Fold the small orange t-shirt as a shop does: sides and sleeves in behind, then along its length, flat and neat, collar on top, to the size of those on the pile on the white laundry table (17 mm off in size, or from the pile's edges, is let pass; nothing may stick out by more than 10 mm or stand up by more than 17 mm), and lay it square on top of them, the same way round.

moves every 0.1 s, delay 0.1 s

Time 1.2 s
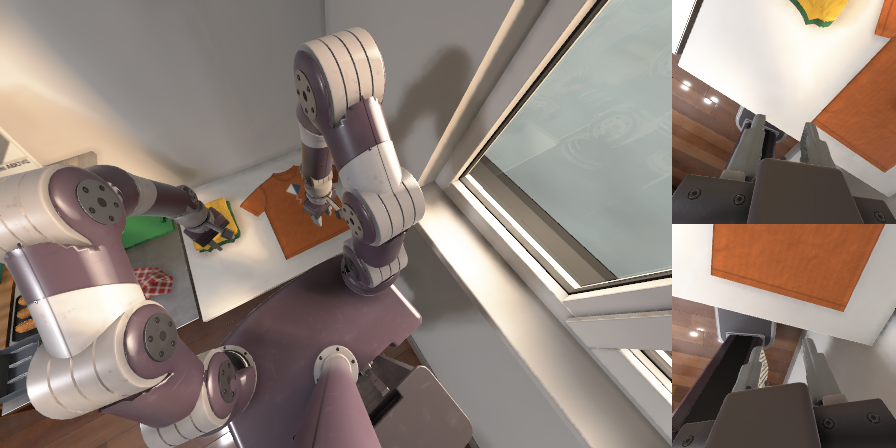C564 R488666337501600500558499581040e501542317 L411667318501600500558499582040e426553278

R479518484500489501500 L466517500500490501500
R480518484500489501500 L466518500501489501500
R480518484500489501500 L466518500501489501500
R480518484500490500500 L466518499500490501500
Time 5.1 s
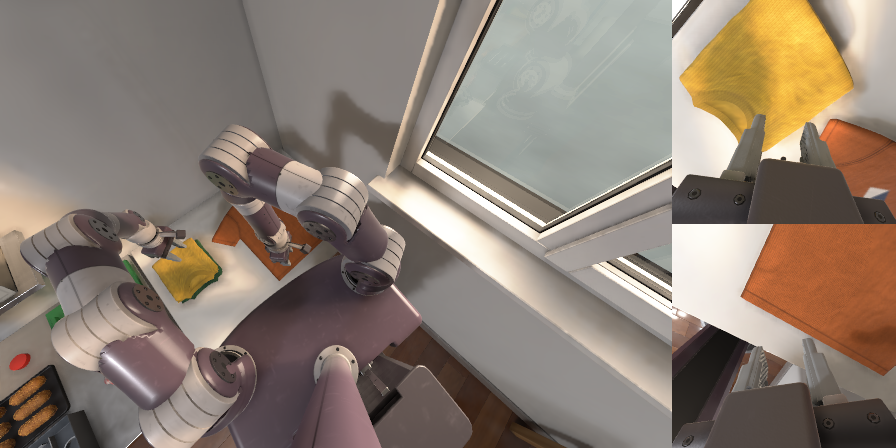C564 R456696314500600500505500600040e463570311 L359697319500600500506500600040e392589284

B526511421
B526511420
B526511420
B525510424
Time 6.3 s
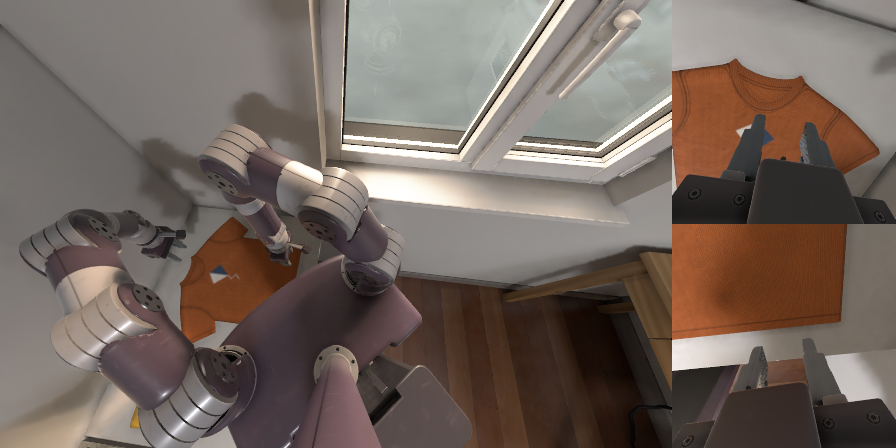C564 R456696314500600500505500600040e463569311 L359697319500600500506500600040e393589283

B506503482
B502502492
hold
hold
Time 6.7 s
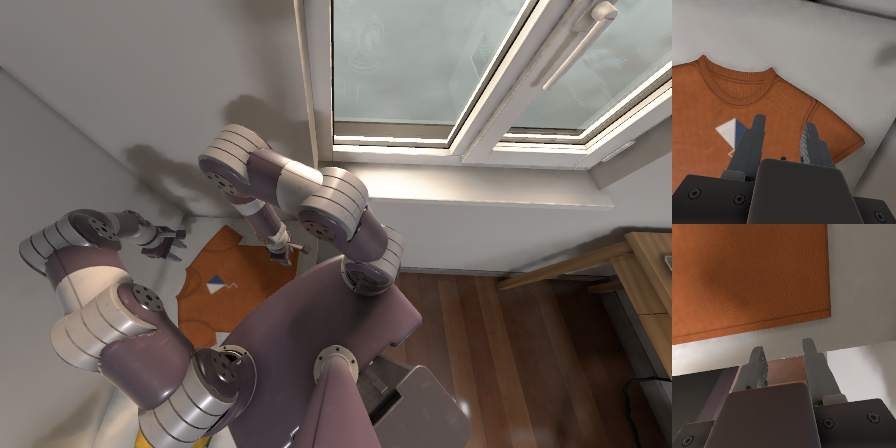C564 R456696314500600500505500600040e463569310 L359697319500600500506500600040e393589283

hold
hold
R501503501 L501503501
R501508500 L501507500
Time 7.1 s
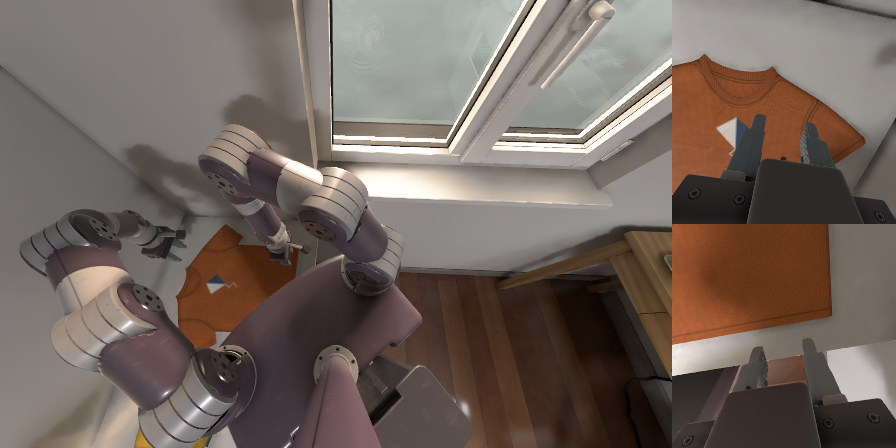C564 R456696314500600500505500600040e462570311 L359696319500600500506500600040e392589284

R501514500 L501513500
R501518501 L502518501
R500519502 L502520502
R501519501 L502519502
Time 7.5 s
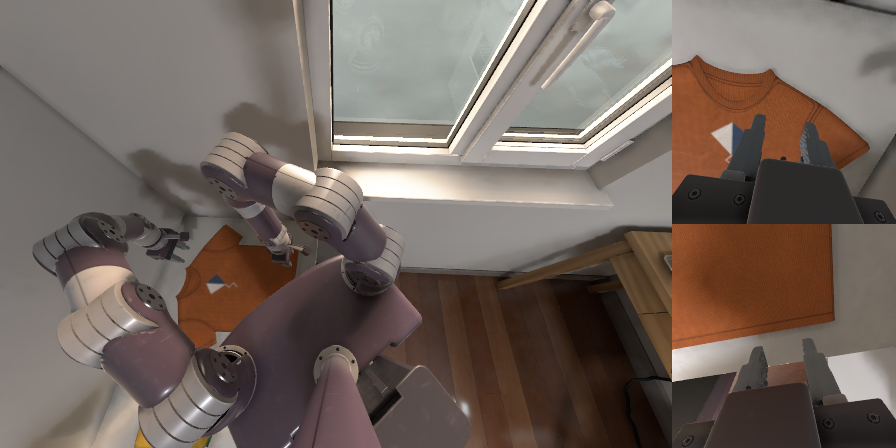C564 R456702315500600500505500600040e460575313 L359702320500600500506500600040e392594285

R501520501 L502519501
R501519501 L501519501
R501519501 L501519501500499500500
R500520501 L502519502
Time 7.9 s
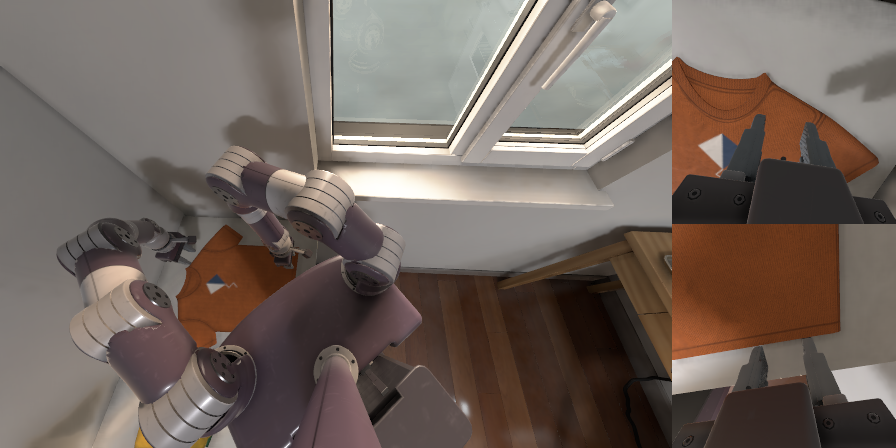C564 R456711315501600500505500600040e457584314 L360711320500600499506501600040e391603286

R501520501 L502520502
R501518501500499501500 L501519502501500501500
R501514501 L501514501
R501509501 L502509500
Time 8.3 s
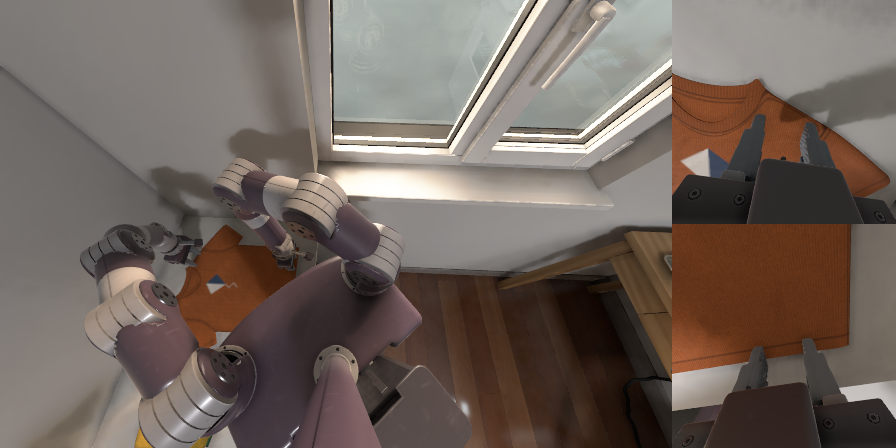C564 R456720316500600500505500600040e455593316 L360721321500600500505500600040e391612286

R501504500
hold
hold
L501499500
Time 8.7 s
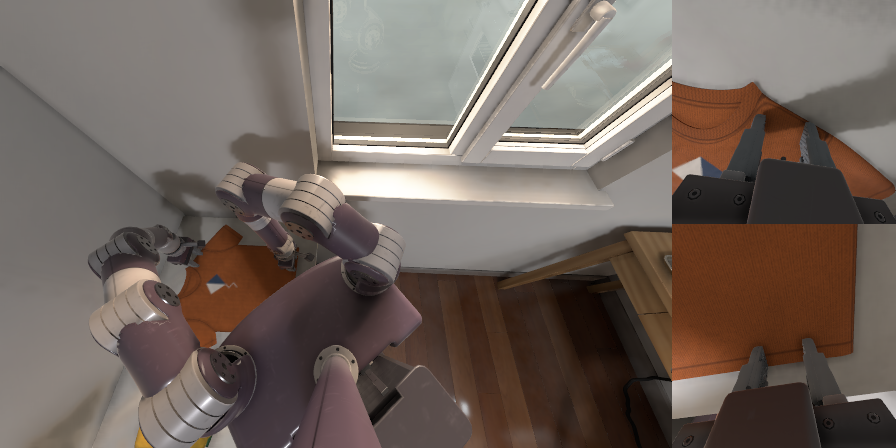C564 R456723316500600500504500600040e455596316 L360723321500600500505500600040e391614286

hold
R501501500 L501500500
L501501499
R501502500 L501502499
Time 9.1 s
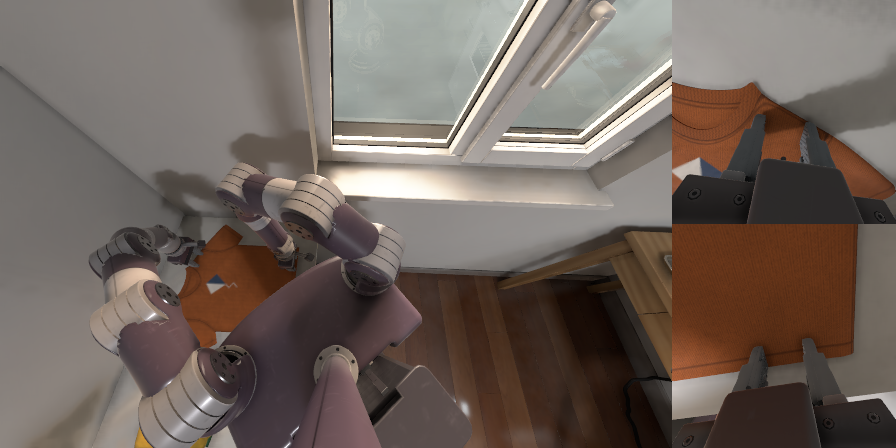C564 R456724316500600500504500600040e455596316 L360724322500600500505500600040e391615286

R501502499 L501502500
R501502499 L501502500
R501501500 L501502499
R501501500
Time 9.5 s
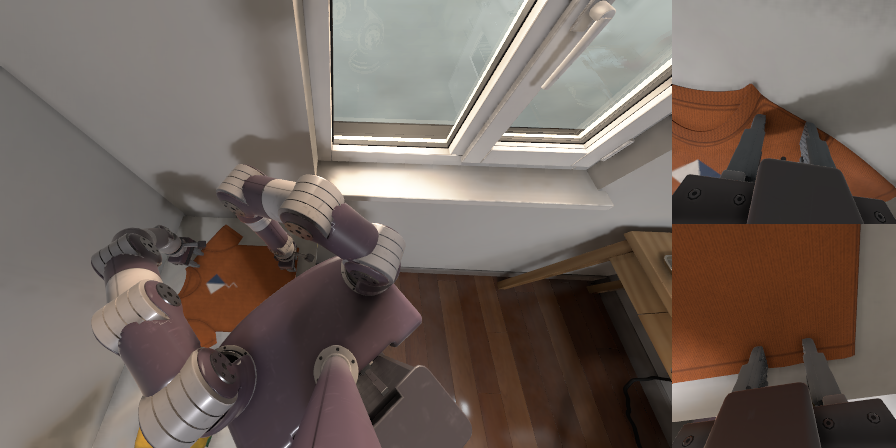C564 R456725316500600500504500600040e454597317 L360724322500600500505500600040e391616287

R501502500
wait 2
R501502500500500500490 L501502499500500500490
R501501500500500500490 L501502499500500500490
R501501500500500500490 L501502499500500500490
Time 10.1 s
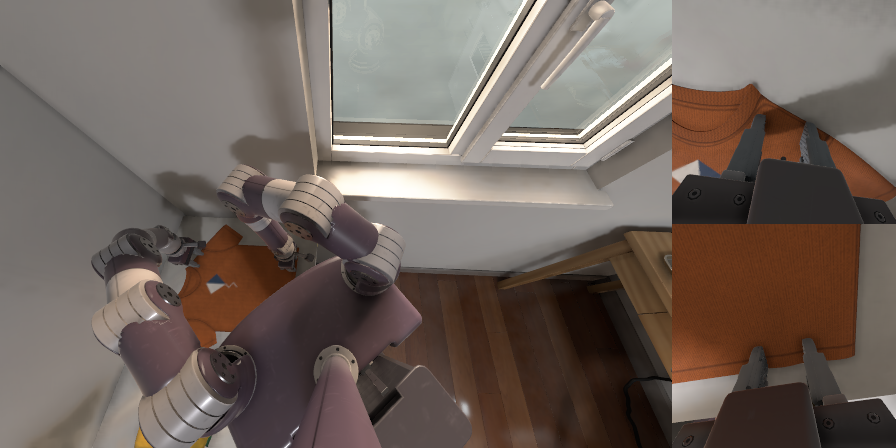C564 R455725316500600500504500600040e454598317 L359724322500600500505500600031e391616287

R501502500500500500490 L501502499499500500490
R501502500500500500490 L502501499499500500490
R501502499500500500490 L502502499500500500490
R501501499500501500490 L501502499500500500494
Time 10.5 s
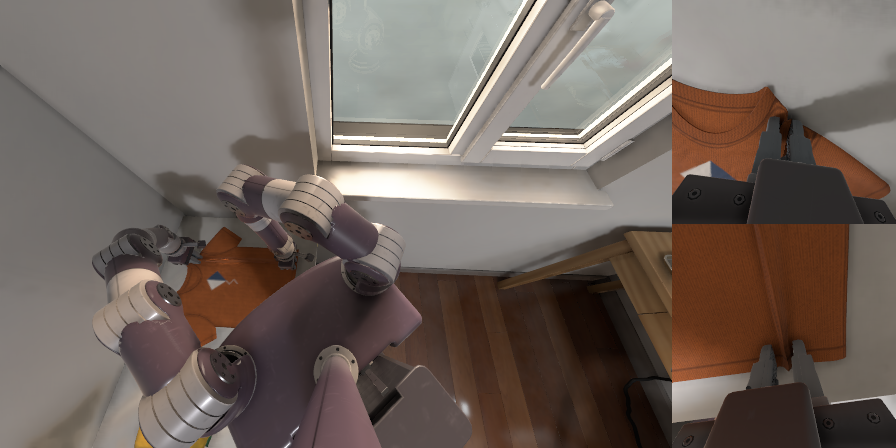C564 R455725316500600500504500600020e454598317 L359724322500600500505500600011e391616287

R501501500500501500494 L501501499500500500495
R501502500500500500495
hold
L502502499
hold
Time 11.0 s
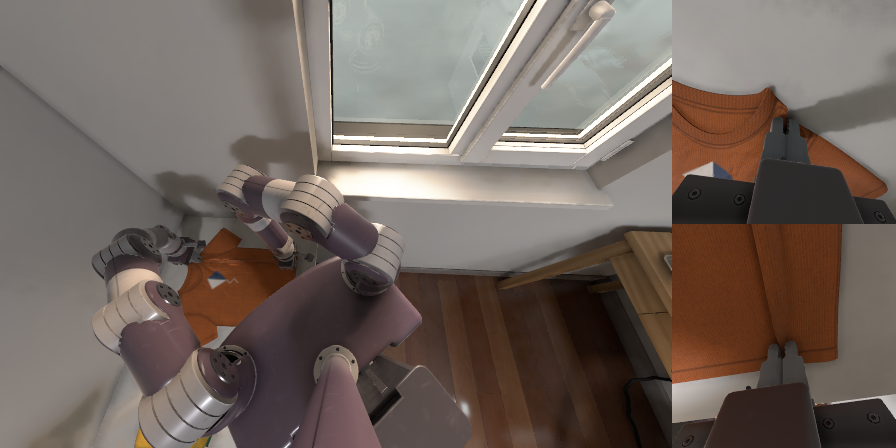C564 R455725316500600500505500600005e454598317 L359724322500600500505500600004e391616287

R501501500500500500490
hold
R501502500
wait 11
R501501499
hold
R501502500
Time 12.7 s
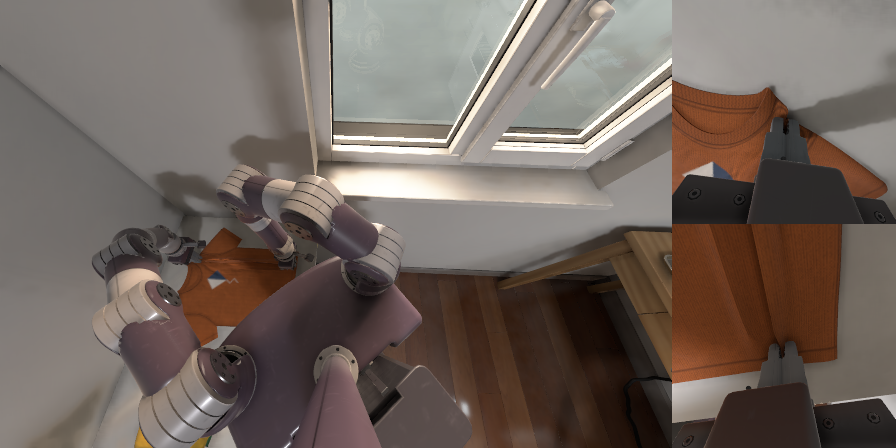C564 R455725316500600500505500600004e454598317 L359724322500600500505500600004e391616287

hold
hold
hold
hold
hold
hold
hold
hold
hold
hold
R501501500
hold
R501502500
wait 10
R501501500
hold
R501502500
hold
hold
hold
hold
hold
hold
hold
hold
hold
R501498500 L501499499
R501493500501500500500 L502494499501500500500
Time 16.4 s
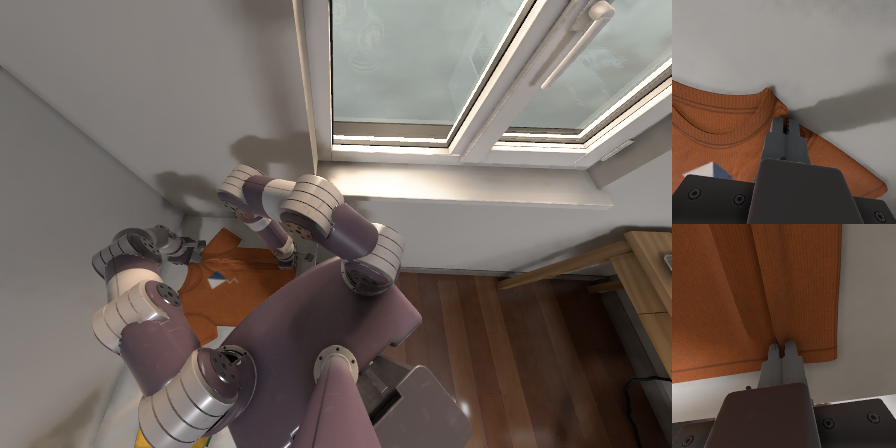C564 R455725316500600500504500600004e454598317 L359724322500600500505500600004e391616287

R502488500502500500500 L502488499502500500500
R502484499502500500500 L501483499502500500500
R502479499503500500500 L502478499503500500500
R502476499504500499500 L502475499503500500500
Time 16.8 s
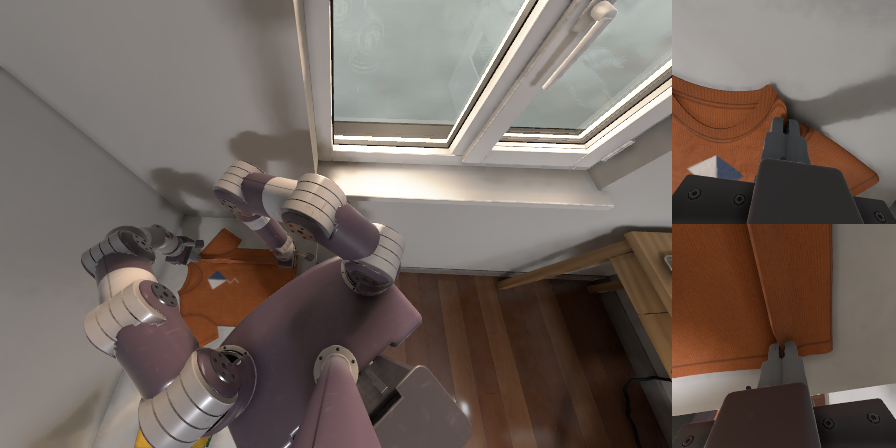C564 R456720316500600502505498600004e455593315 L360720322500600502505498600004e391611286

R502472500504500499500 L501472500504500500500
R502470500504500500500 L501469500504500500500
R502469500504500500500 L502467500504500500500
R502471500504500499500 L502469500504500499500
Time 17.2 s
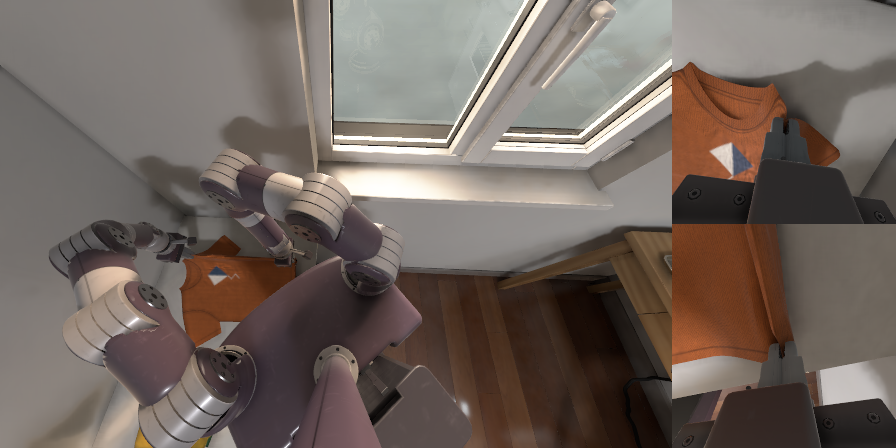C564 R456708316500600508505492600004e456581311 L360708322500600508505492600004e391598284

R502482500 L501480500
R502494500501500500500 L501493500
hold
R501500500
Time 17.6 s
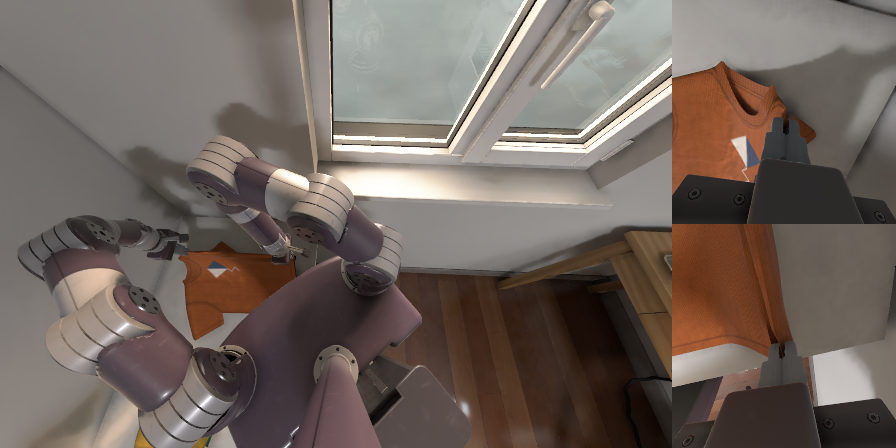C564 R456700316501599512505488599004e457573309 L360700322501599512505488599004e391590282

hold
hold
hold
hold
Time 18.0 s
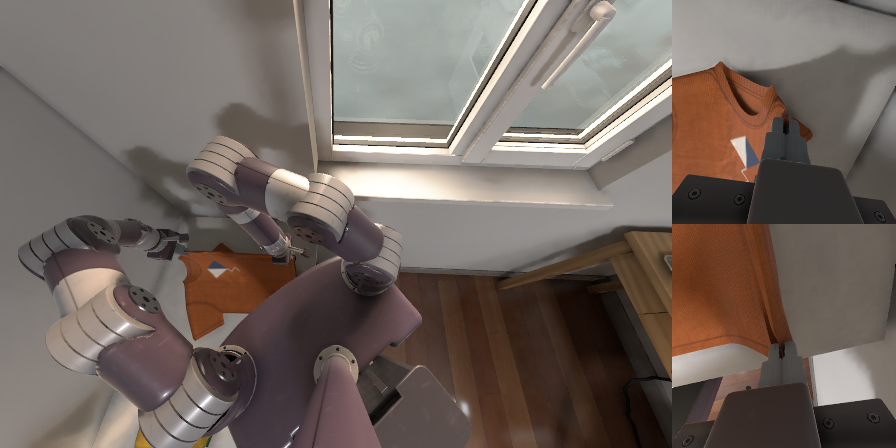C564 R456700316501599512505488599004e457573309 L360700322501599512505488599004e391590282

hold
R501499500 L501498500
R502495500501500500500 L501495500
R502491499502500500500 L501490499502499500500
R502486499502500500500 L502484499
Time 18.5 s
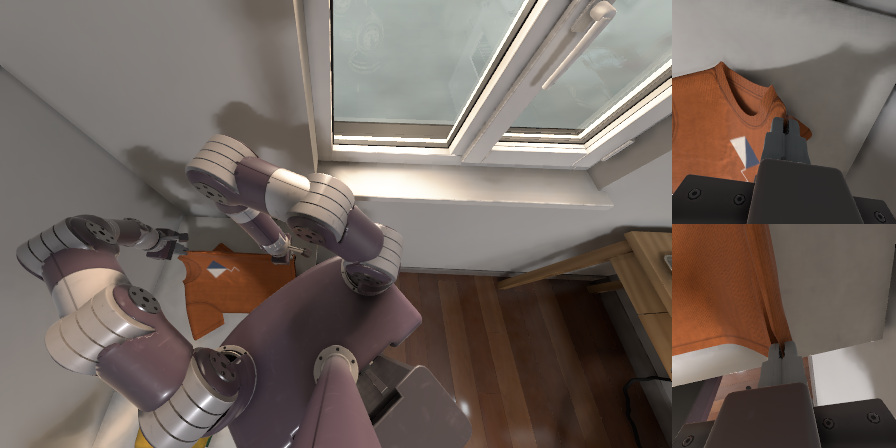C564 R457698316501599512505488599004e457572309 L360699322501599512505488599004e392590282

R502481500503500500500 L502480500503500500500
R502475500504500500500 L501474501504500500500
R503471500504500499500 L501470500504500500500
R503469501504500499500 L502468500504500500500
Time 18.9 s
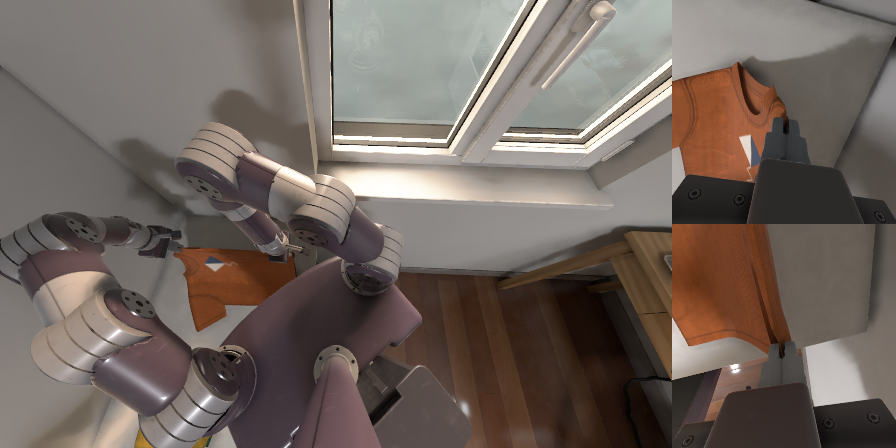C564 R457689316500599517505483598004e459564306 L360689322501599517504483598004e393582279

R502469501505500500500 L502468500504500500500
R502469500505500500500 L502467500504500500500
R503469500505500499500 L502468500504500500500
R503469500504500499500 L502468500504500500500
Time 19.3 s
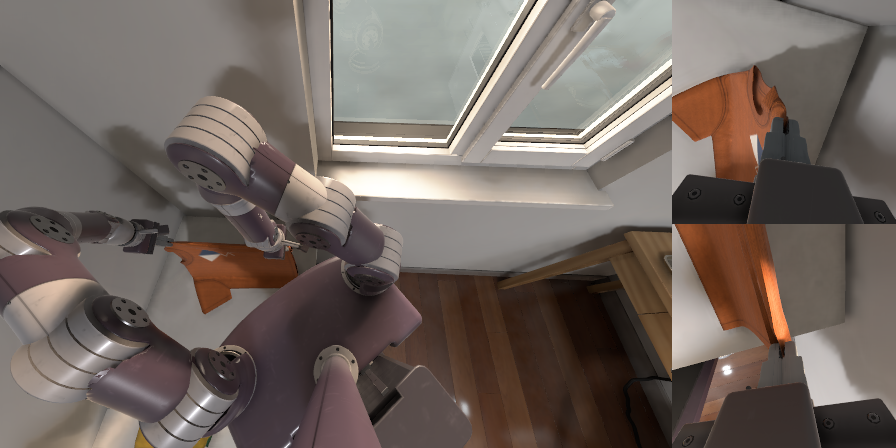C564 R457675316501597523505477597004e466552301 L361675322501597523504477597004e396571275

R503469500504500499500 L502468500504500500500
R502469500505500500500 L502467500504500499500
R502469500505500500500 L502467500504500499500
R503469500504500499500 L502468500504500500500
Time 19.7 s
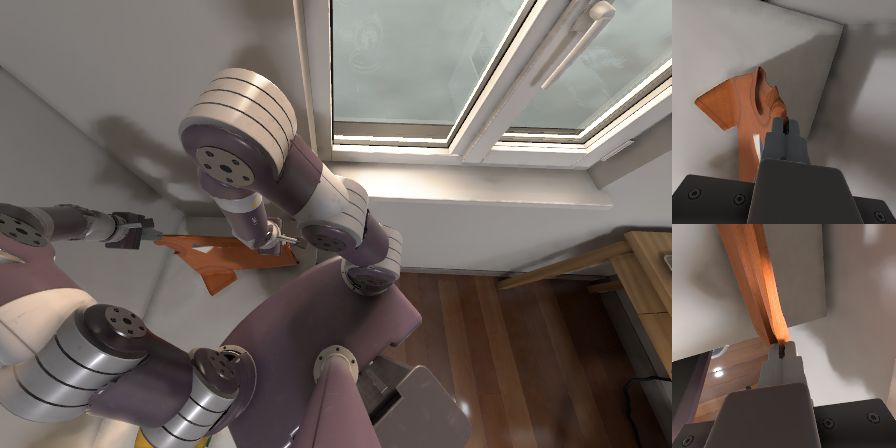C564 R457661317501596530504470595004e478542295 L361661322501596529504471595004e399562270

R503469500504500499500 L502468501504500500500
R502469501504500499500 L501468501504500500500
R502469501505501499500e530491492 L501468500504500500500
R502469500505501500500e529492493 L502468500504500500500
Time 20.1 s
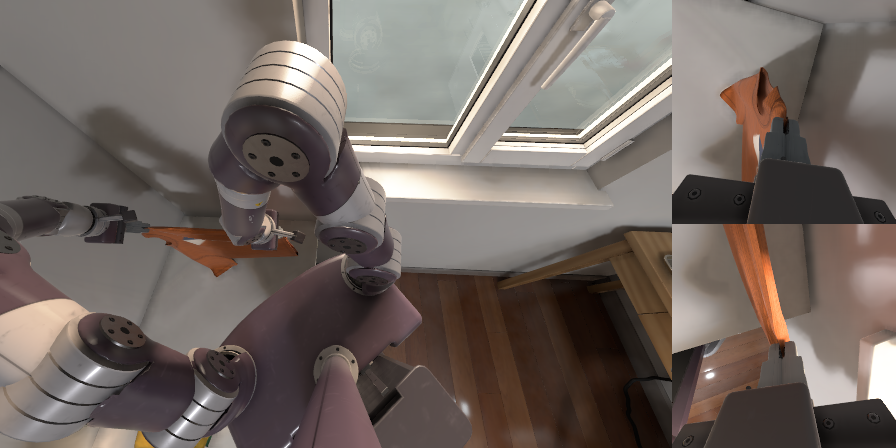C564 R458647317501594535504465594004e491534291 L361647323501594535504465593004e403555265

R502470500504500500500e525492495 L502469500504500500500
R501473501504500499500e521494496 L501472500504500500500
R501478501504500499500 L501477500503500499500
R501484500 L501484500502500499500
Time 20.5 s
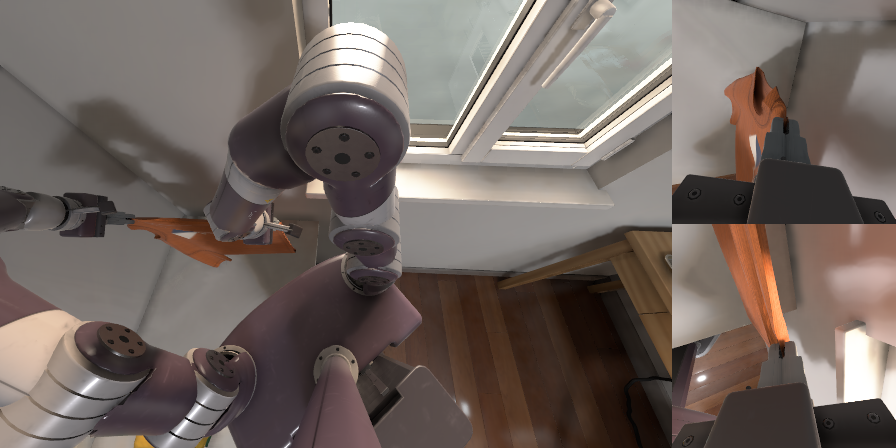C564 R458634317502591541504459591004e502531289 L361634323501591541504459591004e406549260

R501488500502500500500 L501488500
L501493499
hold
hold
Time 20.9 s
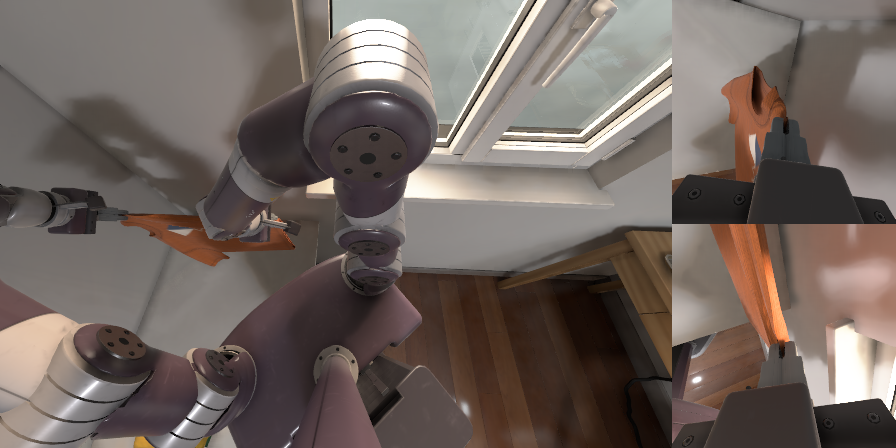C564 R458630317502590543504457590004e507530288 L361630323502591542503458591004e408547259

R501499499
hold
L502499500
hold
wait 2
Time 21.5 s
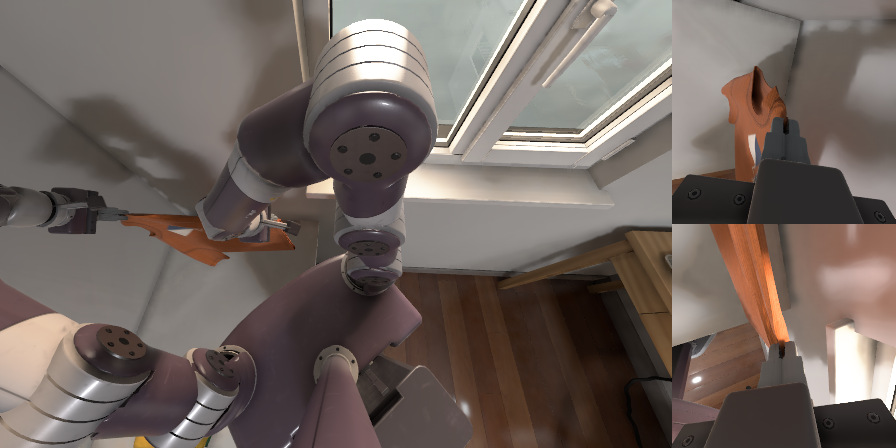C564 R458630317502590543504457590004e507530288 L362630323502591542503458591004e408547259

L501499499
B500499502
B499497509
B497494519
L502498499501500501500 B495490530
L503498499 B493486540
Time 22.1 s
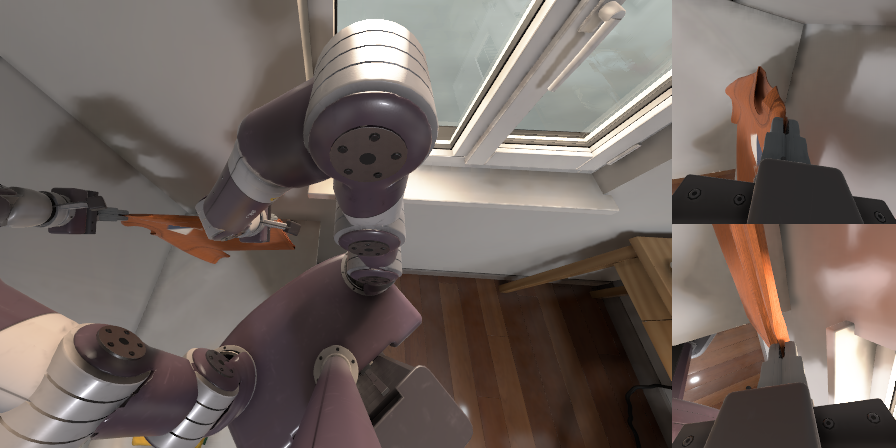C564 R458630317502590543504457590004e507530288 L362630323502591542503458591004e409547258

B492483549
L503498501500500500500 B491481556
B491478563
B490476570
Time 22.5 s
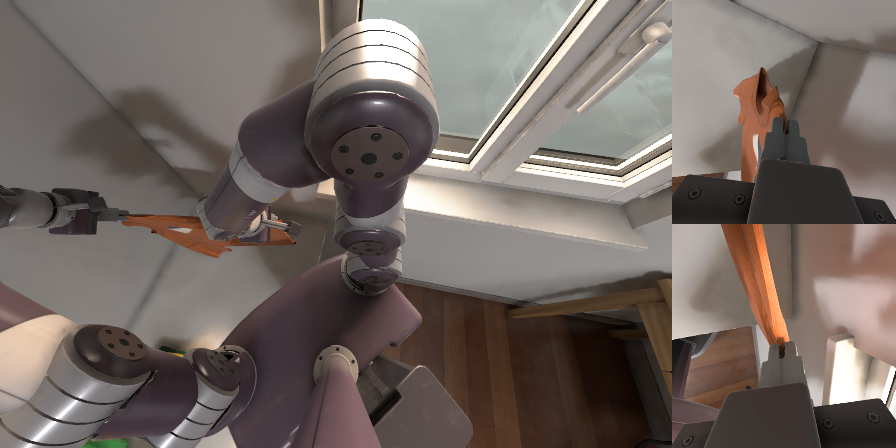C564 R458630317502590543504457590004e507530288 L362630323502590543504457590004e408547259

B489475574
B489474577
B489473578
B489473577
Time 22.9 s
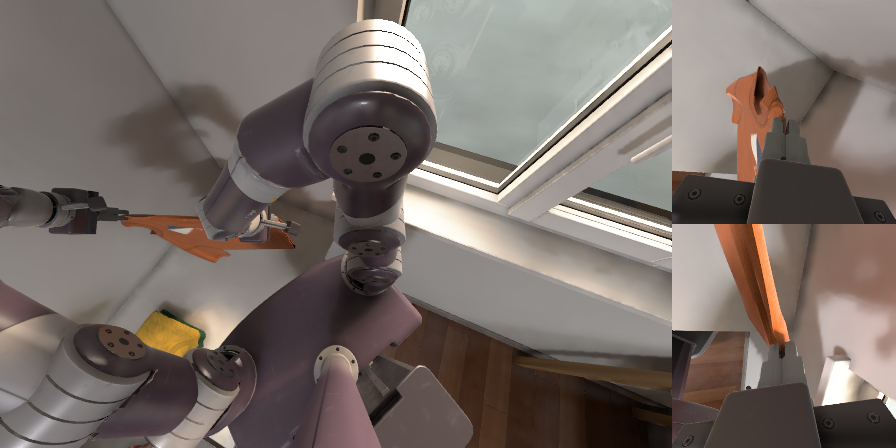C564 R458630317502590543504457590004e507530288 L362630323502590543504457590004e408547259

B489474575
B489474574
B490476569
L501499499 B491479562
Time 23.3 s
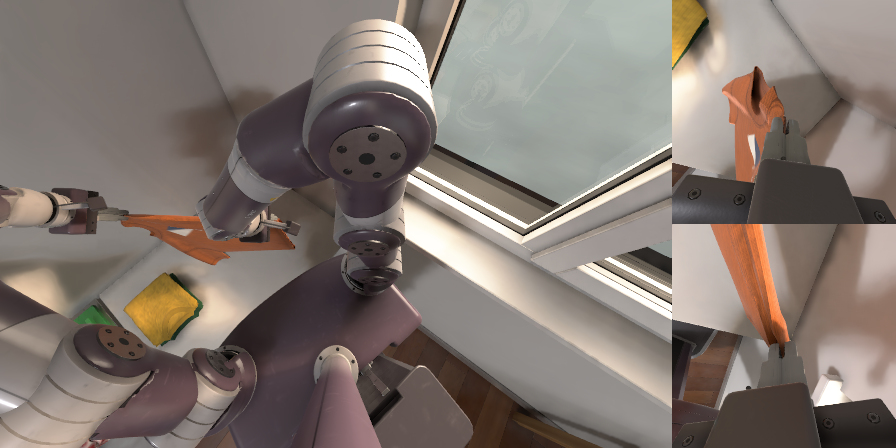C564 R458630317502590543504457590004e506530288 L362630323502590543504457590004e408547259

B492482555
B493485545
B494487537
B496491526
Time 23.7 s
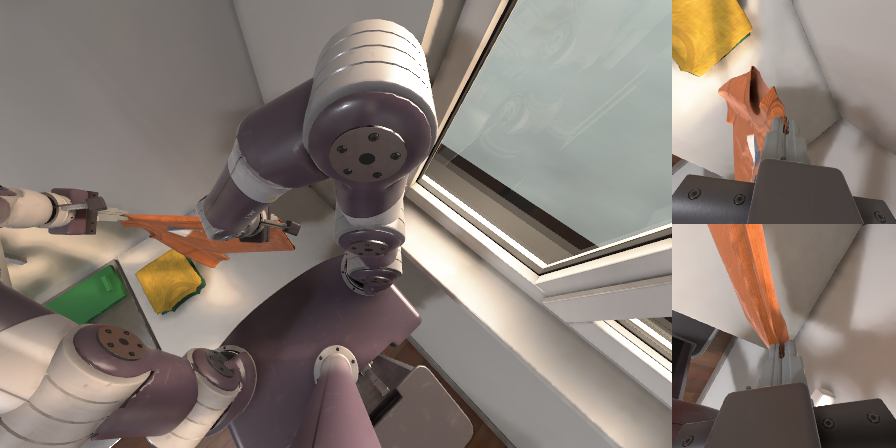C564 R458630317502590543504457590004e506530288 L361630323502590543504457590004e408547259

B498495516
hold
hold
hold
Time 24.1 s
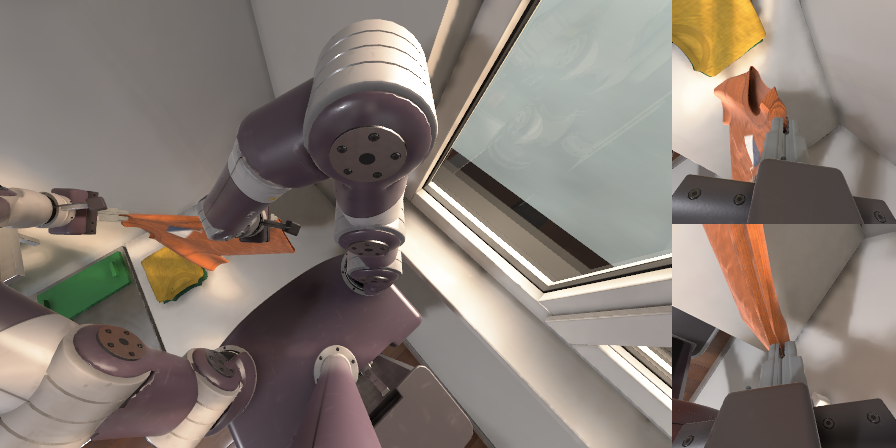C564 R458630317502590543504457590004e506530288 L361630323502590543504457590004e407547259

hold
hold
hold
hold
